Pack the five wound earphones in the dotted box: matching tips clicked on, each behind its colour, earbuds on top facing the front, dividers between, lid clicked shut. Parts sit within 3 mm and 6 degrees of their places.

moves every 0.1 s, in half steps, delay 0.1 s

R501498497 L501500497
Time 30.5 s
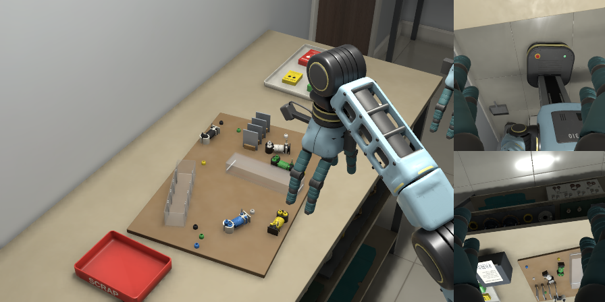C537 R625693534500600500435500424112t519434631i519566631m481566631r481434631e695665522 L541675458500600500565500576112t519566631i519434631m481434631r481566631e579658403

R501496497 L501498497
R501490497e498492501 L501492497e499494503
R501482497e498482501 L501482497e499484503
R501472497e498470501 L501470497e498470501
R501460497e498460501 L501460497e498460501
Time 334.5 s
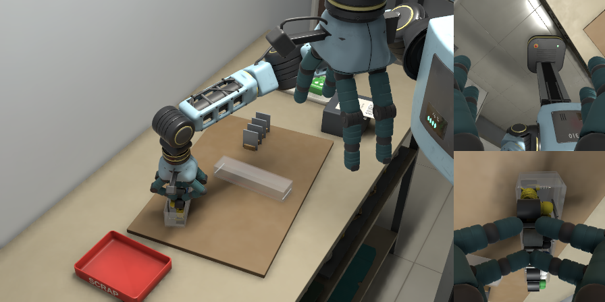C537 R474740523502599516401500512010t519487610i519513610m481507608r481493608e536675558 L531600398500600500469500595112t519566631i519434631m481434631r481566631e598583401

hold
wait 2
R502500499
hold
R502502499
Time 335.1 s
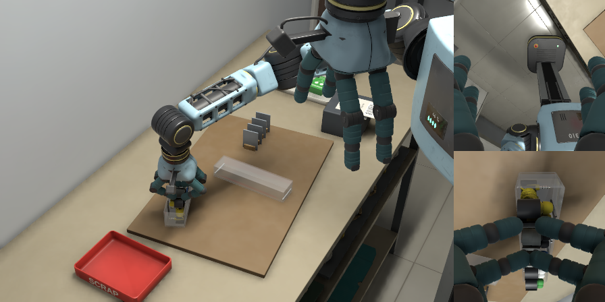C537 R474739523502599516401500511010t519487610i519513610m481507608r481493608e536674557 L531600398500600500469500595112t519566631i519434631m481434631r481566631e598583401

R502502499
R502502499
hold
hold
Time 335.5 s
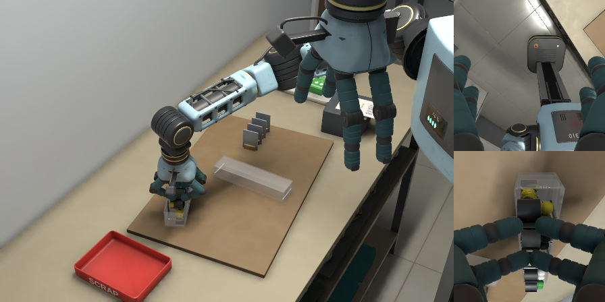C537 R474740523502599516401500511010t519487610i519513610m481507608r481493608e536674557 L531600398500600500469500595112t519566631i519434631m481434631r481566631e598583401

Rt500502499i500496498
Rt500501500i500499500m500499500
Rt500499500i500501500m500501500r500499500
Rt500496500i500504500m500504500r500496500
Rt500494500i500506500m500506500r500494500
Rt500491499i500508499m500512500r500488500
Rt500496499i500505499
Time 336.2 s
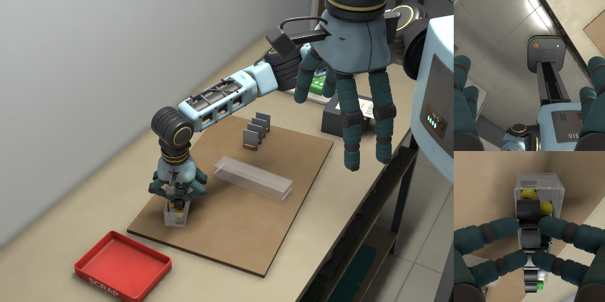C537 R474740523502599516401500511018t519483610i519516610m481511608r481489609e536675557 L531600398500600500469500595112t519566631i519434631m481434631r481566631e598583401

hold
Rt500501500
R502492499
R502486499e494490500
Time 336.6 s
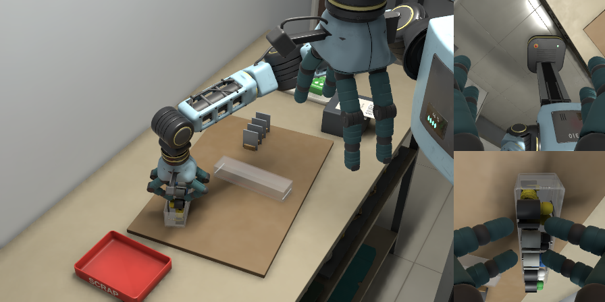C537 R474740523502599516401500511025t519480609i519520609m481520609r481481609e536675557 L531600398500600500469500595112t519566631i519434631m481434631r481566631e598583401

R502474493
R502466487
R501460477
R498460469
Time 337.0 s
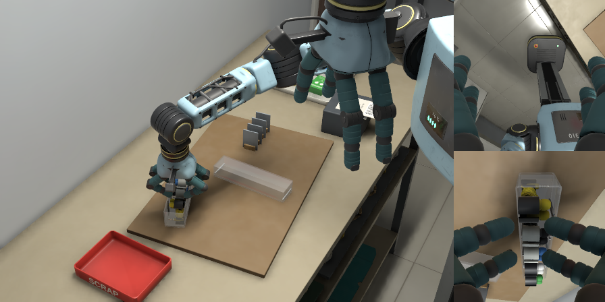C537 R474736522502599516401500510024t519480609i519520609m481520609r481480609e535673557 L531600398500600500469500595112t519566631i519434631m481434631r481566631e598583401

R499468471
R501476477
hold
hold
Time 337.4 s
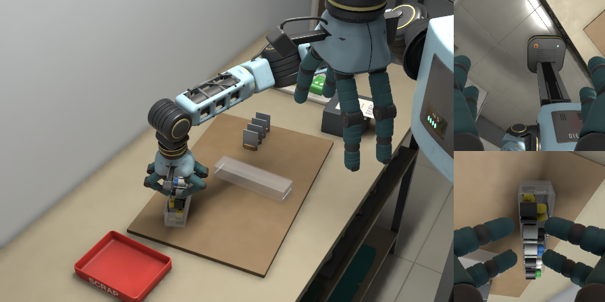C537 R473732518502599516401500510024t519480609i519520609m481520609r481480609e534672555 L531600398500600500469500595112t519566631i519434631m481434631r481566631e598583401

R503496497
hold
hold
R502484499
R502470499
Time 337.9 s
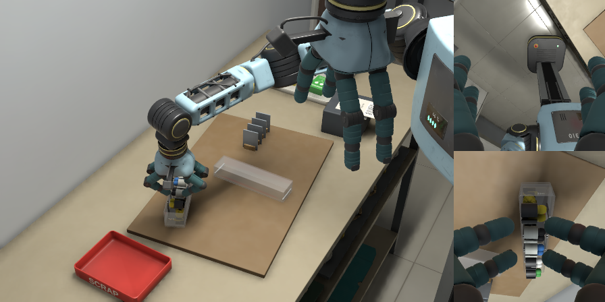C537 R473731517502599516401500510024t519480609i519520609m481520609r481480609e533672555 L531600398500600500469500595112t519566631i519434631m481434631r481566631e598583401

R502456499
R503456501
R502466499
hold
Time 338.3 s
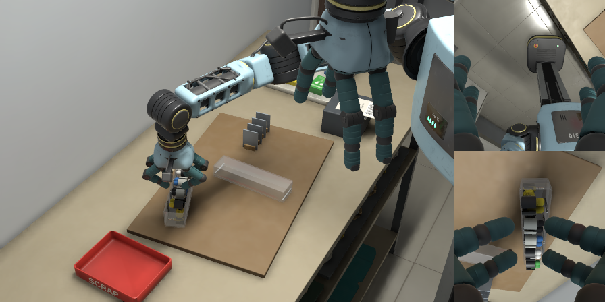C537 R473725517501599516401500510024t519480609i519520609m481520609r481480609e533670556 L531600398500600500469500595112t519566631i519434631m481434631r481566631e598583401

hold
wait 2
Rt500500501i500500501m500500501r500499501
Rt500495508i500505508m500505508r500494508
Rt500482518i500519519m500519519r500480519
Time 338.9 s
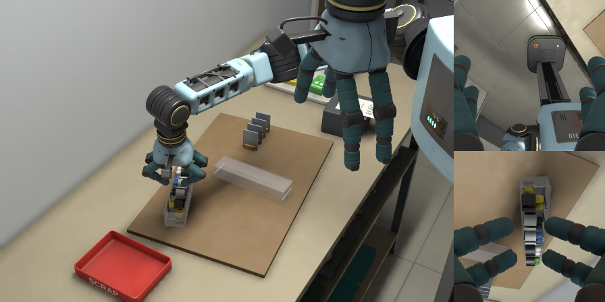C537 R473724517502599516401500511025t519480610i519520609m481520609r481480609e533669556 L531600398500600500469500595112t519566631i519434631m481434631r481566631e598583401

Rt500466521i500535522m500536522r500465522
Rt500462514i500536516m500537516r500464516
Ri500530506m500530506r500470506
Ri500517500m500517500
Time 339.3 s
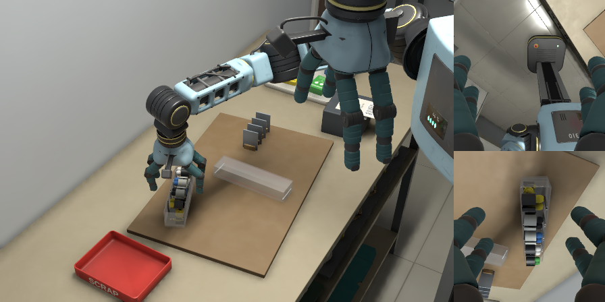C537 R473724517502599516401500511095t519443632i519554632m481554632r481446632e533669556 L531600398500600500469500595112t519566631i519434631m481434631r481566631e598583401

Rt500495499
hold
R505498503t500504500i500495500m500494500r500505500
R513498515498504501500t500512500i500488500m500488500r500512500
R523498532498506501500t500512500
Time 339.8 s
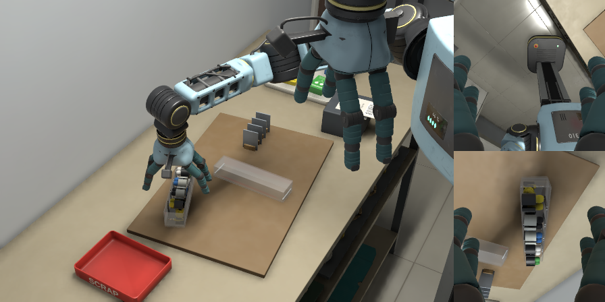C537 R473724517502599516401500511112t519436631i519565631m481565631r481435631e533669556 L531600398500600500469500595112t519566631i519434631m481434631r481566631e598583401

R542498562496510501500t500511499i500490499m500490499r500510499
R558496590495512504500t500511499i500490499m500489499r500510499
R574498614492516503500t500512500i500489500m500489500r500511500
R583496628491518503500t500513500i500488500m500488500r500512500
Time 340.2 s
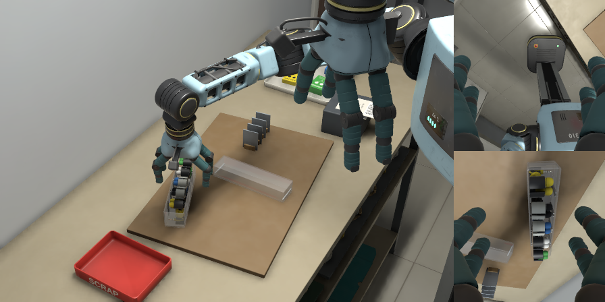C537 R478724525501599514401499515084t519451631i519551631m481551631r481448631e538669565 L531600398500600500469500595112t519566631i519434631m481434631r481566631e598583401

R587496633490518501500t500506500i500488500m500487500r500512500
R587496635492518501500t500505500i500490500r500511500
R589496635492520501500t500504500i500495500m500495500r500505500
R589496633492520501500t500501500i500499500m500499500r500501500
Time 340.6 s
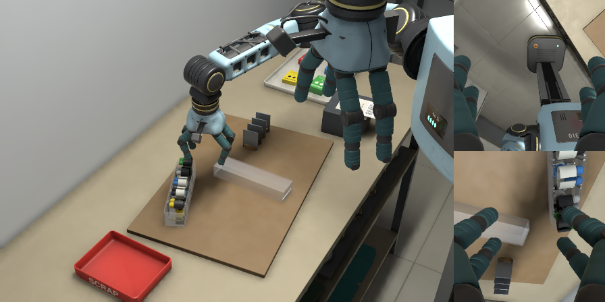C537 R491724545500600509403498524061t519462631i519538631m481538631r481461631e552661585 L531600398500600500469500595112t519566631i519434631m481434631r481566631e598583401

R589494633492520501500t500507500i500490499m500490499r500509499
R587496633492520501500t500501500i500499500m500499500r500501500e582356532
R582502626491518499500t500507500i500490499m500490499r500510499
R574512614492518501500t500498500i500502500m500503500r500498500
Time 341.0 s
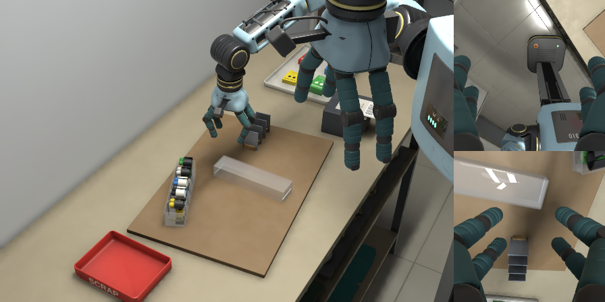C537 R504724566500600504406498534049t519467631i519532631m481532631r481467631e567638596 L531600398500600500469500595112t519566631i519434631m481434631r481566631e598583401

R556534587494512500500
R538552557496508499500t500497500
R521556531
R511548513500502500500
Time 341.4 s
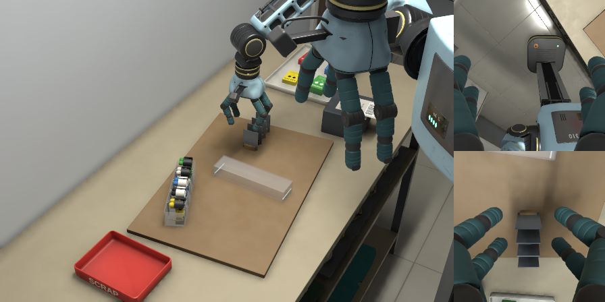C537 R514728581500600500409500541051t519466631i519533631m481533631r481467631e574627596 L531600398500600500469500595112t519566631i519434631m481434631r481566631e598583401

R506530504i500501500
hold
hold
hold
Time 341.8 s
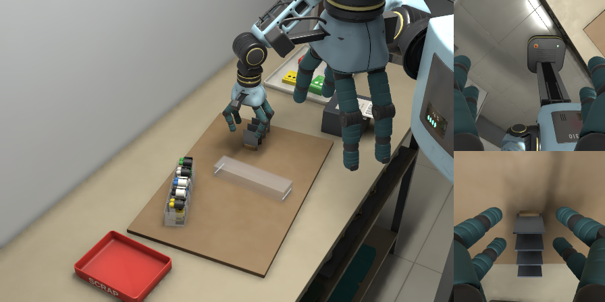C537 R515735583500600500409500542052t519466631i519534631m481534631r481466631e572630596 L531600398500600500469500595112t519566631i519434631m481434631r481566631e598583401

hold
hold
hold
hold
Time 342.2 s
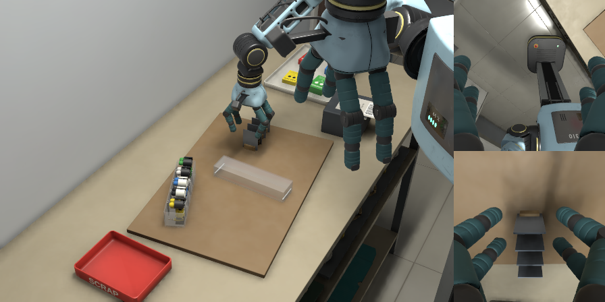C537 R515735583500600500409500542052t519466631i519534631m481534631r481466631e572630596 L531600398500600500469500595112t519566631i519434631m481434631r481566631e598583401

R501502497
R503510497
R503520497
R503528497
R501528497
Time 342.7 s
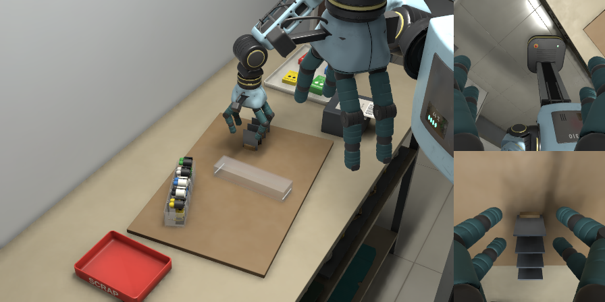C537 R515736583500600500409500542052t519466631i519534631m481534631r481466631e572631596 L531600398500600500469500595112t519566631i519434631m481434631r481566631e598583401

R504522499
R504514499
hold
hold
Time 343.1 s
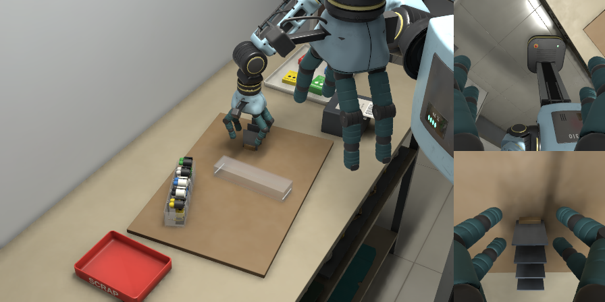C537 R515740582500600500409500542052t519466631i519534631m481534631r481466631e570634596 L531600398500600500469500595112t519566631i519434631m481434631r481566631e598583401

R502498499
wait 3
Rm500493500r500507500
hold
hold
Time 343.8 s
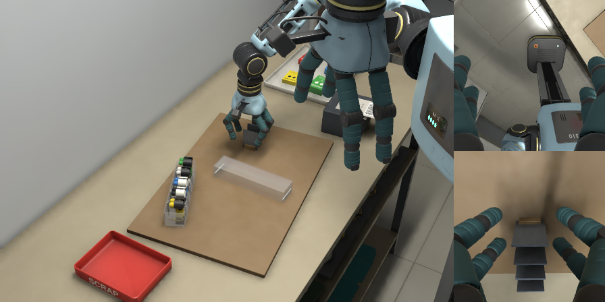C537 R515741582500600500409500542052t519466631i519534631m481534631r481466631e570634596 L531600398500600500469500595112t519566631i519434631m481434631r481566631e598583401

hold
Rm500498500r500502500
Rm500497500r500503500
Rm500496501r500504500
Rm500494501r500505500
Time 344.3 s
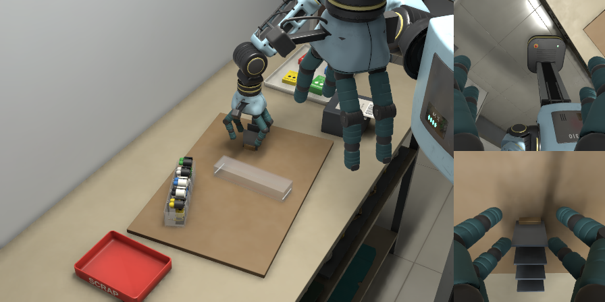C537 R515741582500600500409500542052t519466631i519534631m481528631r481472631e570634596 L531600398500600500469500595112t519566631i519434631m481434631r481566631e598583401

Rm500493501r500505500
Rm500492499r500506499
Rm500492498
Rm500495497
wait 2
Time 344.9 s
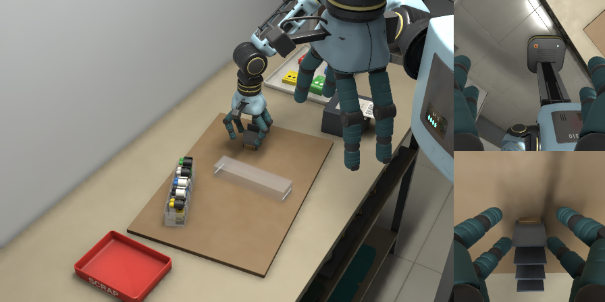C537 R515740582500600500409500542052t519466631i519534631m481527632r481473632e570634596 L531600398500600500469500595112t519566631i519434631m481434631r481566631e598583401

R502492499
R502482499
R502462499
R504442499
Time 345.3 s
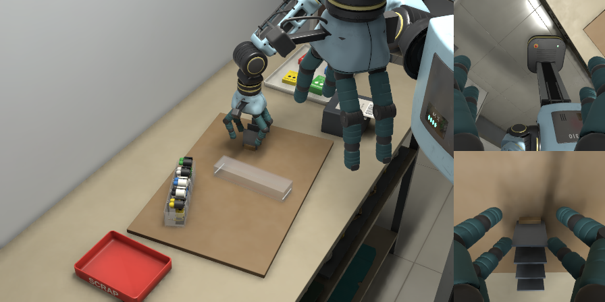C537 R515740583500600500409500542052t519466631i519534631m481528631r481473631e570633596 L531600398500600500469500595112t519566631i519434631m481434631r481566631e598583401

R503424497
R501416496
R487420485500496500500
R469432470500492500500
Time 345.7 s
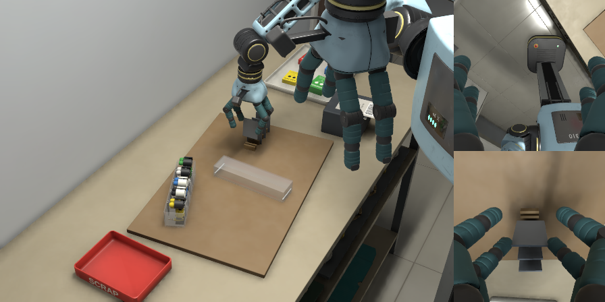C537 R515730582500600500409499542053t519466631i519534631m481528631r481473631e574627596 L531600398500600500469500595112t519566631i519434631m481434631r481566631e598583401

R442452446499486498500
R418472424499482498500
R400486409500478500500
R391494399501476502500
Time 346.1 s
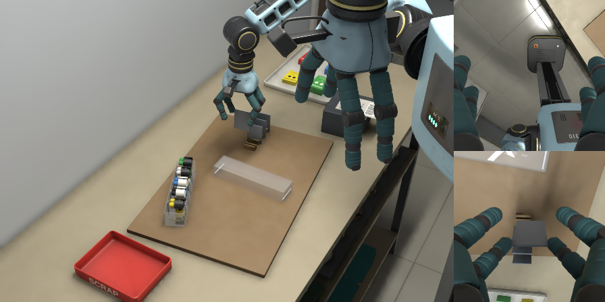C537 R507721576500600500407500536053t519466631i519534631m481528631r481473631e572630596 L531600398500600500469500595112t519566631i519434631m481434631r481566631e598583401

R387496396501476502500
R387498394501476502500
R392500399501478502500
R401504406501478502500
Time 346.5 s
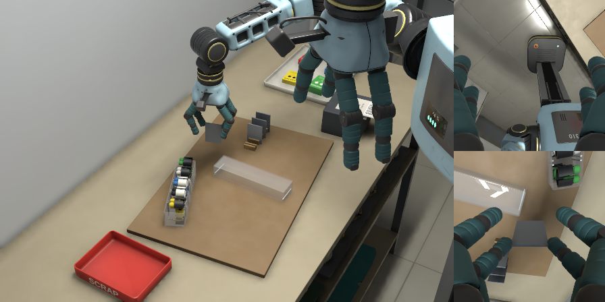C537 R489720560501600500403501524053t519466631i519534631m481528631r481473631e558652591 L531600398500600500469500595112t519566631i519434631m481434631r481566631e598583401

R425506426501482502500e428554423
R451508447
R473506471501492504500
hold
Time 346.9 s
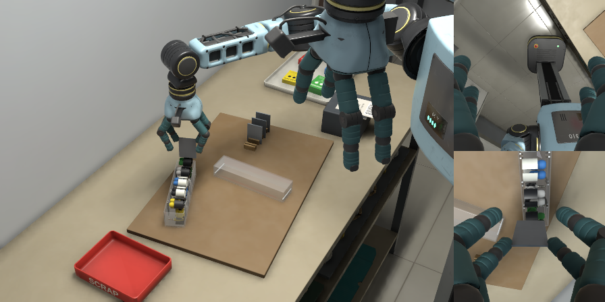C537 R476721548501600499401501514053t519466631i519534631m481528631r481473631e546664579 L531600398500600500469500595112t519566631i519434631m481434631r481566631e598582401

hold
R501500497501500502500
hold
hold
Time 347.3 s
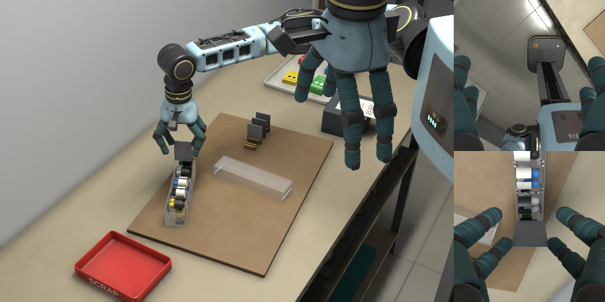C537 R474722546500600500401500512053t519466631i519534631m481528631r481473631e545664577 L531600398500600500469500595112t519566631i519434631m481434631r481566631e598582401

R501502497
R501508497501500496500
R497518499501498489500
R496526499498498482500
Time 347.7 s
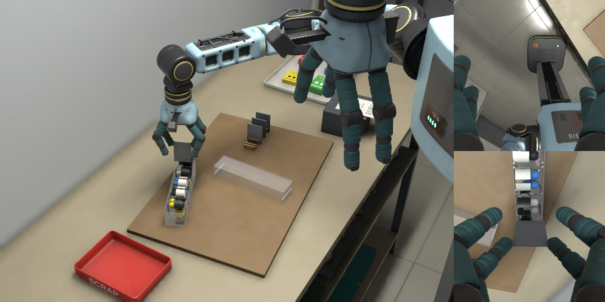C537 R474723546500600500401500512053t519466631i519534631m481528631r481473631e544665577 L531600398500600500469500595112t519566631i519434631m481434631r481566631e598582401

R494528500498498482500
R496528499499500484500
R499520498
R501514497
